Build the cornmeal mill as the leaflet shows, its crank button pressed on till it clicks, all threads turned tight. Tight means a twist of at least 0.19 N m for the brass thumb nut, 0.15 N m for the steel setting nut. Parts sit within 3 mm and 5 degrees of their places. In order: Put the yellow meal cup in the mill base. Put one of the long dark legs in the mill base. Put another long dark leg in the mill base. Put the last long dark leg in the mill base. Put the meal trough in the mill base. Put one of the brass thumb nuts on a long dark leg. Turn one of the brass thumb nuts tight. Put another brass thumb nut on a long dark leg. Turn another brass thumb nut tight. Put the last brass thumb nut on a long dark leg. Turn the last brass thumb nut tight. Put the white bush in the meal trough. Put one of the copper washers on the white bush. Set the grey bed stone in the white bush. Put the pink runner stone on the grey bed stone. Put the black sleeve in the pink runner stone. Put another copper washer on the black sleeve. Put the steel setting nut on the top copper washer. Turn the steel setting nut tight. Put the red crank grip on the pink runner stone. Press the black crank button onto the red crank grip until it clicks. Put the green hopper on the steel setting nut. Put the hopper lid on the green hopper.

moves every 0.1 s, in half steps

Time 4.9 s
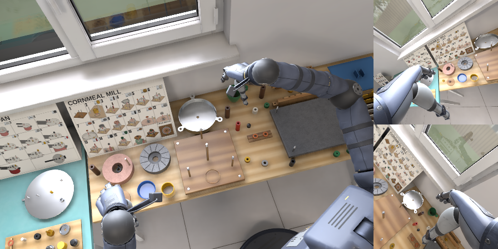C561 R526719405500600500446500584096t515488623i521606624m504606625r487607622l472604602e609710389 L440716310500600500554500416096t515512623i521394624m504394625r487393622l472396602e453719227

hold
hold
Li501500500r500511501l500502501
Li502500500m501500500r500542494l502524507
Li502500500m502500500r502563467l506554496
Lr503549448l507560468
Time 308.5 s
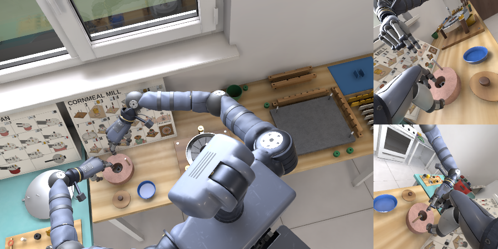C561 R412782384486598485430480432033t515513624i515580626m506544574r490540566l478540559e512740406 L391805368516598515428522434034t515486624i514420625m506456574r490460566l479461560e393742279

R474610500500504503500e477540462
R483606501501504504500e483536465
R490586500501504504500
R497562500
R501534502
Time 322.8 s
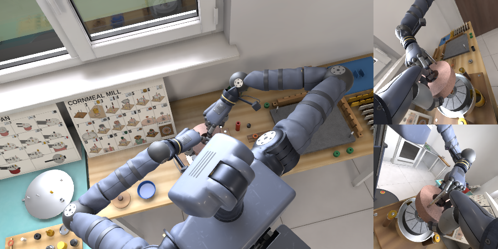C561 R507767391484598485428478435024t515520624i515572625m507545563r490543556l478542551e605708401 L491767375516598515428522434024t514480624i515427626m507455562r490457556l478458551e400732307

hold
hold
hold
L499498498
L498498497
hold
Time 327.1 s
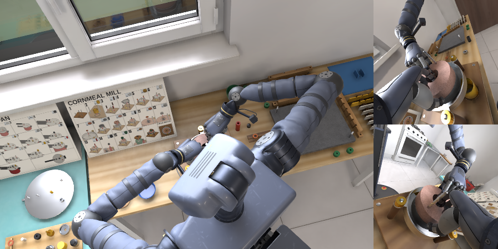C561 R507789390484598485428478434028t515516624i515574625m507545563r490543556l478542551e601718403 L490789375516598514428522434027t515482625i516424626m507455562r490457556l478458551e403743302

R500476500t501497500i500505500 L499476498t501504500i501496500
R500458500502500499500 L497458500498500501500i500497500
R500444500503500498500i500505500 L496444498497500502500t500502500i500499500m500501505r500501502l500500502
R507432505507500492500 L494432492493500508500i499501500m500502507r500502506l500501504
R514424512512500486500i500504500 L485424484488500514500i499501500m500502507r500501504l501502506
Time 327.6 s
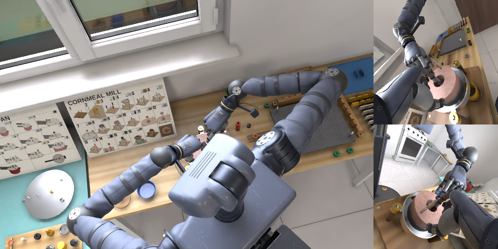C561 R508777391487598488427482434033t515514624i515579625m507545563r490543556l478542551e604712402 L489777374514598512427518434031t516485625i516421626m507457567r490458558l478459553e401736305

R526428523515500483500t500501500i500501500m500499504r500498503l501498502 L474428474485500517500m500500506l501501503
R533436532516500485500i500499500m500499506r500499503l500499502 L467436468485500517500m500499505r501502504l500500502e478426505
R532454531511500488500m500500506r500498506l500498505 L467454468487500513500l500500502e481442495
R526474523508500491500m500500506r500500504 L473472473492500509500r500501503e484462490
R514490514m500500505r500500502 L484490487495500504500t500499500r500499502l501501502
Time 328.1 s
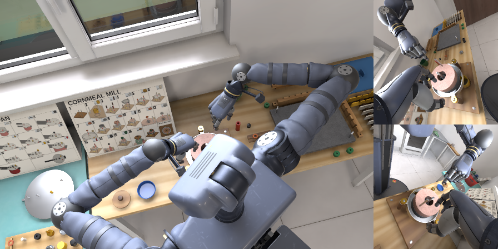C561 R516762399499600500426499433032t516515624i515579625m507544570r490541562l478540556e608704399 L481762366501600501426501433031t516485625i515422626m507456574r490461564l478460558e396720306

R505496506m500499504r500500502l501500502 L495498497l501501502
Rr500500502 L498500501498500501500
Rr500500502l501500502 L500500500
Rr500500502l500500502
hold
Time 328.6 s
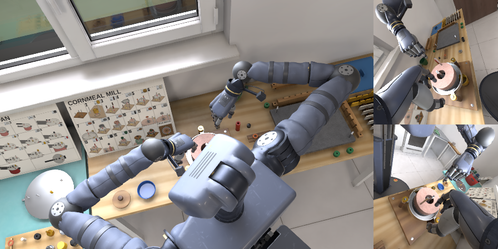C561 R517762399500600500426500433031t516515624i515579625m507543574r490541565l478539559e608704399 L481762365500600500426500433031t516485625i515422626m507456574r491460566l479461560e395719306

Rr500499501 Lt499501500i500498500m499500501
Rr500499501 Lt499507501i501491501m499499512
Lt499516501i504483501m498486535
Lt500523499i507478499m499463546
Lt500520497m501443535
Li505490498m502454515
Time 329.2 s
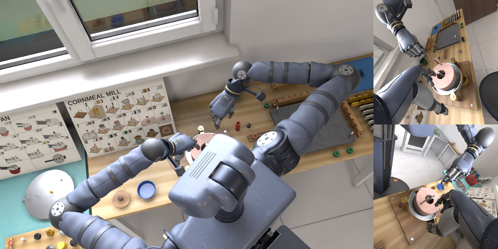C561 R517762399500600500426500433031t516515624i515579625m507543574r490540566l478539559e608704399 L481762365500600500426500433083t515508624i521398625m505421624r491460566l479461560e395719306

Li502496499m502473502
hold
hold
hold
hold
Rt499496501i501505501m499501507
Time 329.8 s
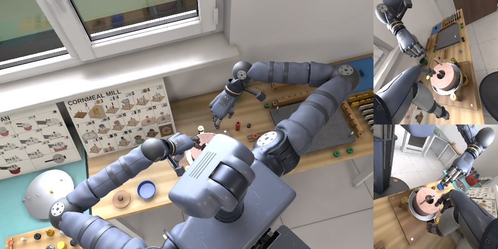C561 R517762399500600500426500433032t515514624i515579625m507543574r490540566l478539559e608704399 L481762365500600500426500433096t515512623i524394624m507394626r491460566l479461560e395719306

Rt499487501i503515501m498505525
Rt500479500i505519500m498529544
Rt500479498i504519498m501552541
Rt500486497i503510498m504551524
Rt500494498i503506498m500536505
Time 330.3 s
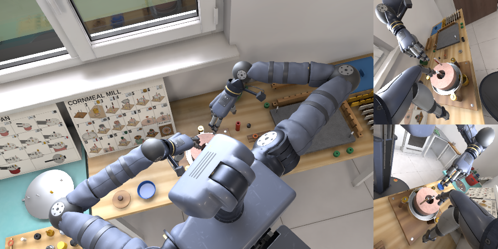C561 R517762399500600500426500433095t515489623i522604625m507595626r490540566l478539559e608704399 L481762365500600500426500433096t515512623i524394624m507394626r491460566l479461560e395719306

Ri503502500
Ri501501500
Rm500502500
hold
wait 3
R504506505t500513502i500489501m500492500 L500490500
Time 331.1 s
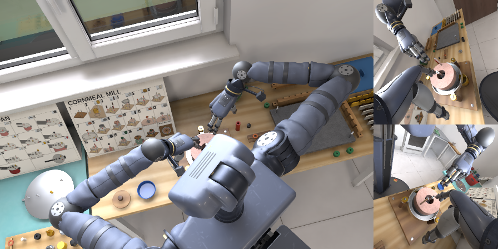C561 R517762400500600500426500433096t515489623i524605624m506606625r490540566l478539559e608704399 L481762365500600500426500433096t515512623i524394624m507394626r491460566l479461560e395719306

R509510511t500518502i500485501m500488500 L500480500
R513512513i500487500m500488500 L500476500
R513514513t500511500i500489500m500488500 L500478500
R514518514t500511500i500488500m500488500 L502486499
R515524516t500513500i500488500m500488500
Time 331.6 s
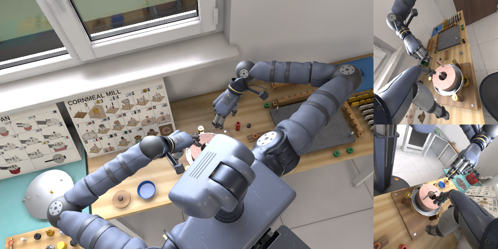C561 R520766403500600500426500433057t515512625i524582625m506585625r490540566l478539559e609702398 L481757365500600500426500433096t515512623i524394624m507394626r491460566l479461560e395716306

R517530517502498499500t500511500i500488500m500488500 L500500500
R518532519t500509500i500495500m500488500
R517530517t500502500i500495500m500495500
R512528516500500500500t500503500i500496500m500495500
R510526510t501509498i500494499m500496499r500500499
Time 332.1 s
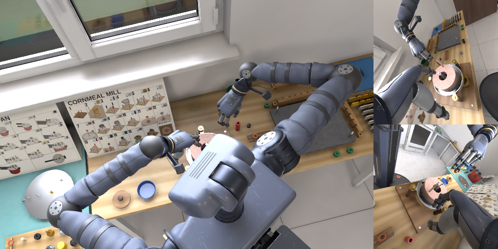C561 R524775408500600500426500432035t515522625i524571625m506572625r490540566l478539559e609703398 L481757365500600500426500433096t515512623i524394624m507394626r491460566l479461560e395716307

R507522505t500502500i500499500m500497500r500500501
R504520505r500500501
R502518503
R501510502t500499500
Rr500500499
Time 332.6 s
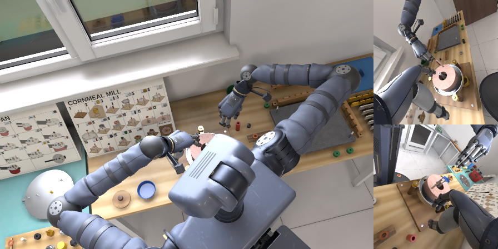C561 R525779409500600500426500432032t515524625i524570625m506570625r490540566l478539559e608704398 L481757365500600500426500433096t515512623i524394624m507394626r491460566l479461560e395716307

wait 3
B500500499
B500500491
B500500478
R503500500 B500500464
B500500452
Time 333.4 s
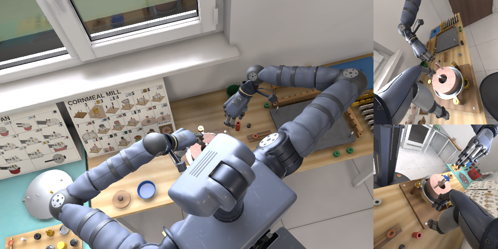C561 R532779408500600500423500437032t515524624i524570625m506570625r490540566l478539559e614704393 L485757367500600500422500437096t515512623i524394624m507394626r491460566l479461560e397716314

L504500502 B500500441
R503500500 B500500433
L501500499500502500500 B500500429
R501500498 B500500427
B500500428
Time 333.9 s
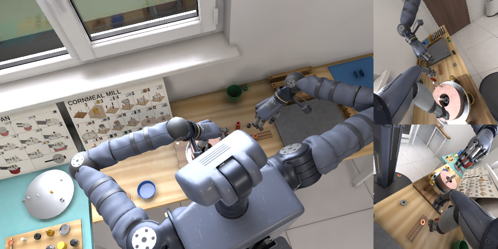C561 R562779401500600500409500458032t515524624i524570625m506570625r490540566l478539559e637703365 L506757374500600500409500459096t515512623i524394624m507394626r491460566l479461560e407717344

B500500433
B500500441
B500500450
B500500461
B500500475
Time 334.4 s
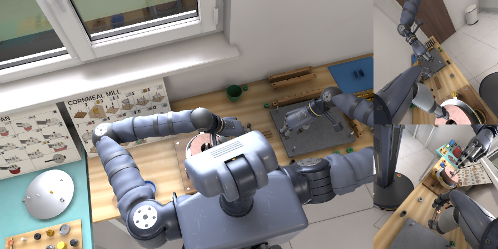C561 R585779390500600500402500478032t515524624i524570625m506570625r490540566l478539559e650703339 L524757374500600500402500479096t515512623i524394624m507394626r491460566l479461560e421717366

R496500500 L497500501 B499500489
L496500500500498500500 B491500498
B478500501
B466500501
B464500500
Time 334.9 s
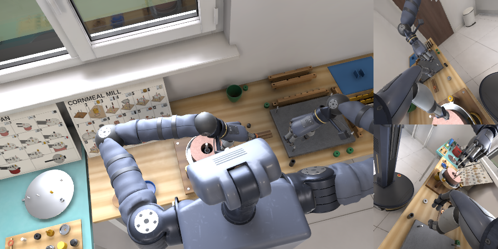C561 R587779381500600500402500480032t515524624i524570625m506570625r490540566l478539559e653704328 L526757367500600499402500480096t515512623i524394624m507394626r491460566l479461560e423717360

R503496492 B474500500
hold
hold
hold
hold
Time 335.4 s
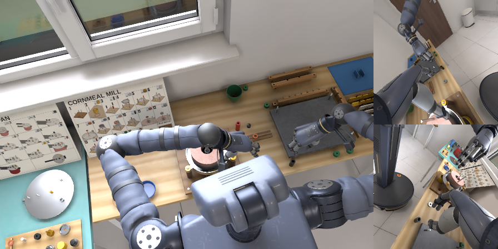C561 R589779375500600500402500480032t515524624i524570625m506570625r490540566l478539559e654704322 L528757361500600500402500480096t515512623i524394624m507394626r491460566l479461560e425716353

hold
hold
hold
hold
hold
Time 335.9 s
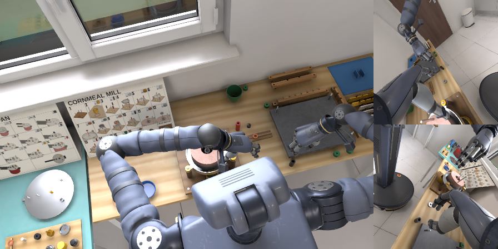C561 R589779374500600500402500480032t515524624i524570625m506570625r490540566l478539559e654704322 L528757360500600500402500480096t515512623i524394624m507394626r491460566l479461560e425717353

hold
hold
hold
hold
hold
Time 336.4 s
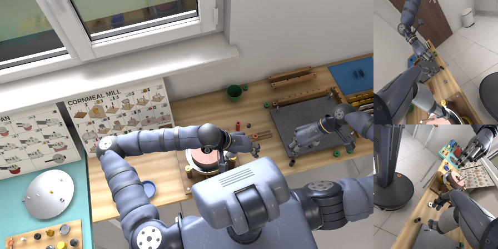C561 R589779374500600500402500480032t515524624i524570625m506570625r490540566l478539559e654704322 L528757360500600500402500480096t515512623i524394624m507394626r491460566l479461560e425717353

hold
hold
hold
hold
hold
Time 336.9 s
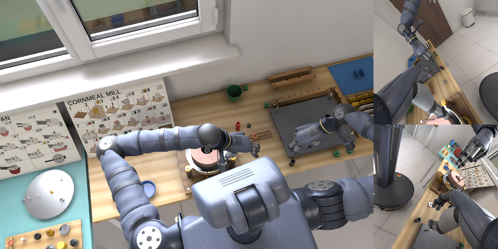C561 R589779374500600500402500480032t515524624i524570625m506570625r490540566l478539559e654704322 L528757360500600500402500480096t515512623i524394624m507394626r491460566l479461560e425717353

hold
hold
hold
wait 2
R499516502 L478494501t500491502i500503501m500503500
R497534501 L452488502t500483502i500512501m500512500
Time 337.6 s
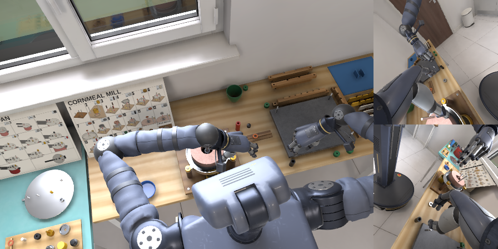C561 R589781374500600500402500480032t515524624i524570625m506570625r490540566l478539559e654704322 L525756360500600500402500481096t515508624i523397625m507396626r491460566l479461560e423716353

R496554500 L424488504
R495568502500498500500 L402488506t500496500i500511500m500511500
R497574503 L394494506t500498500i500503500m500504500
R497572503 L394498506i500503500m500504500
R499558502 L395504506t501490500i500503500m500503499l500500499
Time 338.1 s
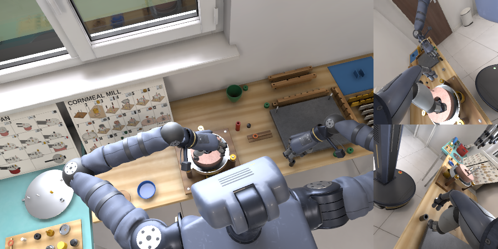C561 R588800375500600500402500479032t515524624i524570625m506570625r490540566l478539559e652714327 L498754362500600500402500480072t515496625i523410626m507409626r491460566l479461560e402716335

R500540500 L395508506t500499500i500501500l500500499e434496412
R501522498 L395512506t501488499i500506500m500507499r499500499e444492414
L395514506t500504500i500499500m500500501r499500500l500500501
L395518506m500498501r500500501l500500501
L397522507
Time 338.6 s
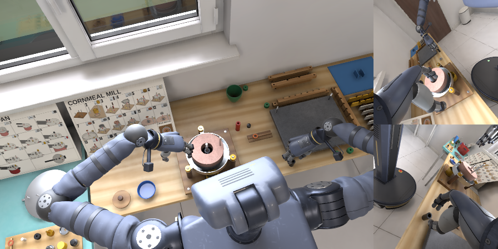C561 R588804375500600500402500479032t515524624i524570625m506570625r490540566l478539559e652717328 L469758363500600500402500480068t515494625i523411626m507411626r490460566l479461560e387715311

L397526507
L400528506
R500500500500498500500 L400532506
L404536505500500500500
L423532506
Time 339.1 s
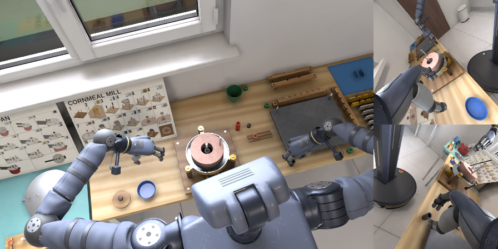C561 R588804375500600500402500478032t515524624i524570625m506570625r490540566l478539559e652717329 L443767365501600500402501480070t515496625i523410626m507411626r490460566l479461560e382715294

L447524504
L473512503
R500500500 L492504499
hold
hold
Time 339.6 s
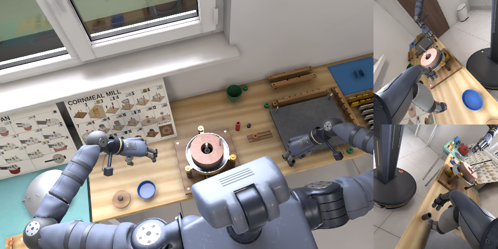C561 R588804375500600500402500478032t515524624i524570625m506570625r490540566l478539559e652717329 L438769365500600500402500480070t515496625i523410626m507411626r490460566l479461560e382715292

hold
hold
R499500502 L501500503
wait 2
R502500501
hold
R500500500
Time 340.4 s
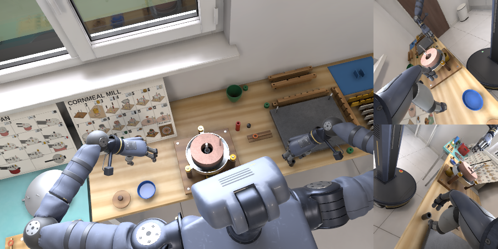C561 R588804375500600500402500478032t515524624i524570625m506570625r490540566l478539559e652717329 L438769366500600500402500480070t515496625i523410626m507411626r490460566l479461560e382715292

R500506500
R500514500
R500526500
R500538500
R498538499
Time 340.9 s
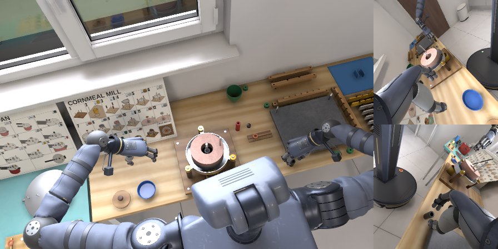C561 R588809375500600500402500478032t515524624i524570625m506570625r490540566l478539559e651720330 L438769366500600500402500480070t515496625i523410626m507411626r490460566l479461560e382715292

R500526500
R500512500
R500504500
hold
hold
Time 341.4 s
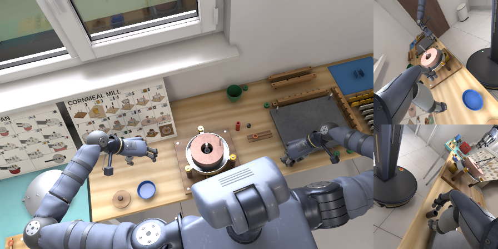C561 R588813375500600500402500478032t515524624i524570625m506570625r490540566l478539559e650723331 L438769366500600500402500480070t515496625i523410626m507411626r490460566l479461560e382715292

Rt500509500i500492500m500492500
Rt500503500i500499500m500499500
Rt501510498i500495499m500495499r500500499l501500499
Rt500505500i500495500m500495500r500500501l501500500
Rt500503500i500496500m500495500r500500501
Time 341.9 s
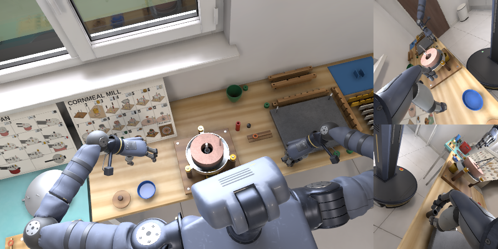C561 R588813375500600500402500478016t515533624i524563625m506563625r490540566l479539559e650723331 L438769366500600500402500480070t515496625i523410626m507411626r490460566l479461560e382715292

Rt499501500i500496500m500496500
Rt500503499i500498499m500499499
Rt501512496i499495498m500495498r500500497l500500498
Rt502520493i498491497m499492496
Rt502521492i498490497m499491496r500500497l500500497
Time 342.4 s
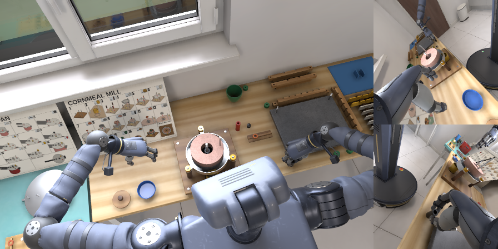C561 R588813375500600500402500478011t515535623i523562625m506560624r490540564l479539557e650723330 L438769366500600500402500480070t515496625i523410626m507411626r490460566l479461560e382715292

Rt502519493r500500497
Ri499488496r500500497l501500498
Rr500500497l501501498
Rr500500497l500501498
hold
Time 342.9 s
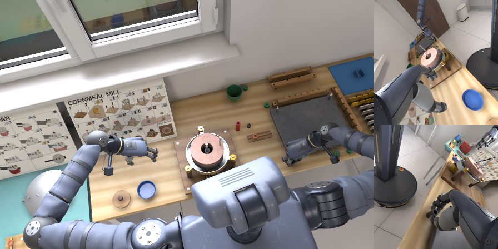C561 R588813375500600500402500478010t516536623i524562625m505560624r490540560l479540554e650723330 L438769366500600500402500480070t515496625i523410626m507411626r490460566l479461560e382715292

R500492500r500501497l500500498
R500480500
R498462499500504500500
R496442500499508502500r499501499l500501499
R489424502499512502500
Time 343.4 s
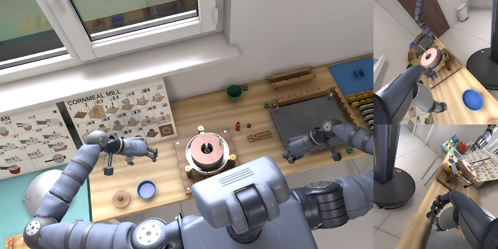C561 R588803375500600500402500482010t516536623i525561625m505560624r490541557l478541552e652718329 L438769366500600500402500480070t515496625i523410626m507411626r490460566l479461560e382715292

R478410501500514500500
R468406501500516500500r500502499l500501499
R458408504499516502500
R449412505499516502500
R438418505499516502500t500511496i498492497m501495498
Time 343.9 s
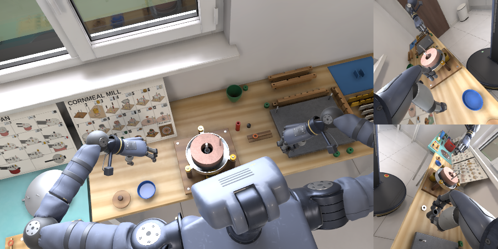C561 R576778376499600500400499497010t516536623i525561625m505560624r490543556l478542551e653709325 L438769366500600500402500480070t515496625i523410626m507411626r490460566l479461560e382715292

R431424507499516502500
R425430507499516502500
R419436506499518502500i498493498
R414444507499518502500e472542560
R410450507499516502500
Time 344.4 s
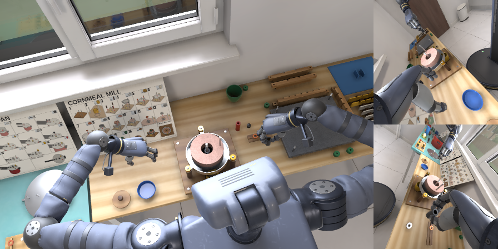C561 R555760378498600500401498513011t516535623i524562625m506560624r490543556l478542551e649717336 L438769366500600500402500480070t515496625i523410626m507411626r490460566l479461560e382715292

R405456508501516503500
R404462507502518501500
R404468507500518500500
R401476508499516502500
R399482508499516502500
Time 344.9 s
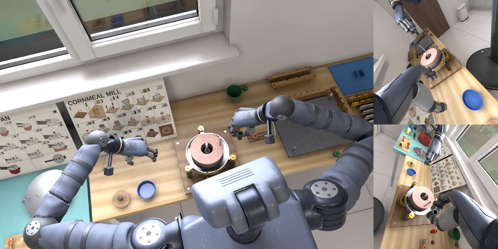C561 R528752381497600501404497528011t516535623i524562625m506560624r490543556l478542551e630729360 L438769366500600500402500480070t515496625i523410626m507411626r490460566l479461560e382715292

R397492507501516503500t500513496i498491497
R397504507501516503500t500515495i498490497m500493498
R404524505502516501500t501517494i498489496m500492497
R414544507502518501500t501518493
R437556504501516503500
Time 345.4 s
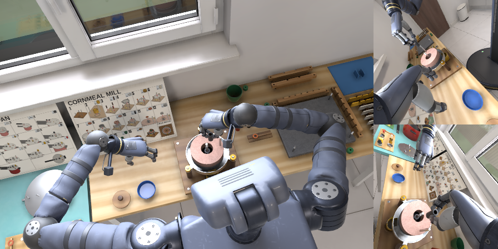C561 R502757383497600502410496543010t516535623i524561625m506560625r490543556l478542551e603736374 L437769366500600500402500480070t515496625i523410626m507411626r490460566l479461560e382715292

R465556502501512503500
R489542500
R500520500500502500500t500514495i498491497m500493497
Rt500511497i498492498m500495498
hold
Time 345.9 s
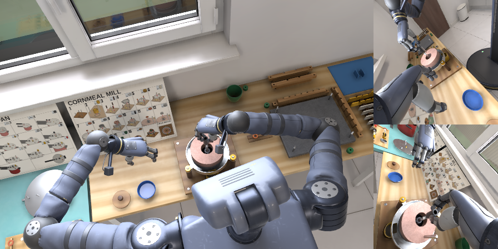C561 R499764383496600502411496546011t516535624i524561625m506560625r490543556l478542551e599741373 L438769366500600500402500480070t515496625i523410626m507411626r490460566l479461560e382715292

Rt500512496
R501502498
R503506499503500499500
R503512499
R503518499501500498500
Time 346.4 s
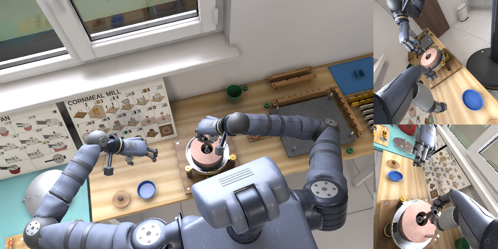C561 R499766383497600503411496546011t516535624i524561625m506560625r490543556l478542551e600742373 L438769366500600500402500480070t515496625i523410626m507411626r490460566l479461560e382715292

R503530499501500498500e507506494
R501546498
R500556500
R500560500
R501552498
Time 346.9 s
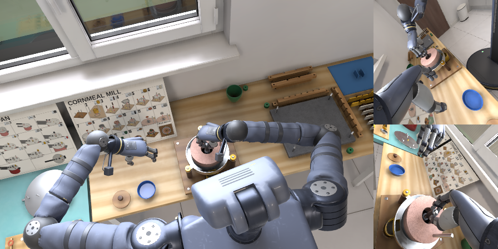C561 R499780383498600503411497546011t515535624i524561625m506560625r490543556l478542551e601747370 L438769366500600500402500480070t515496625i523410626m507411626r490460566l479461560e382715292

R501532498
R500514500
hold
Rt501513496i498492497
Rt501515495i498491497m500493497
Rt501518493i498490496m499492496
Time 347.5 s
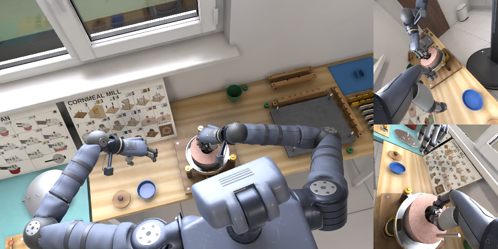C561 R499783383498600503411496546011t515535624i524561625m506560625r490543556l478542551e602749368 L438769366500600500402500480070t515496625i523410626m507411626r490460566l479461560e382715292

Rt501509497i499495498m500496498
Rt500499500i500501500m501500500
Rt500498500i500502500m501502500
Rt500497500i500503500m500503500
Rt500497500i500503500m500504500
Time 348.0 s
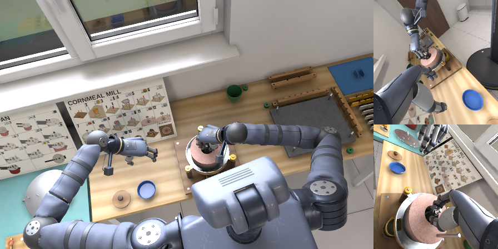C561 R499783383498600503411497546016t515533624i524564625m507563625r490543556l478542551e602749368 L438769366500600500402500480070t515496625i523410626m507411626r490460566l479461560e382715292

Rt500493500i500506500m500507500r500499502l500499501
Rr500497503l501498505
Rt500495500r500499505l500499503
Rt500497501r500499503l501498505
Rt500496501i499500500r500500502l500500503
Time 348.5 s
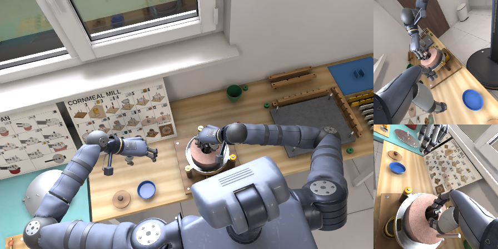C561 R499783383498600503411496546028t515527624i524569625m507569625r490541561l478540555e602749368 L438769366500600500402500480070t515496625i523410626m507411626r490460566l479461560e382715292

R501494498r500500502
R501482498t500496501r500500502l500500502
R500462500r500500502
R500442500t500501500r500500502
R508424503500506500500t500501500r500500502l501500501
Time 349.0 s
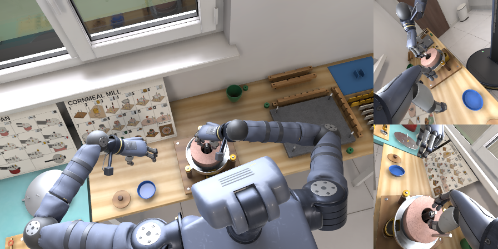C561 R499775382498600503411496546031t515523625i523569625m507570625r490541564l478540559e601746370 L438769366500600500402500480070t515496625i523410626m507411626r490460566l479461560e382715292

R522412510498516499500r500500502
R541416521498524499500l501499501
R561434531498526499500e538456506
R577466539499528497500t500497500i500503501m500503501 Le499492502
R585502542501528498500
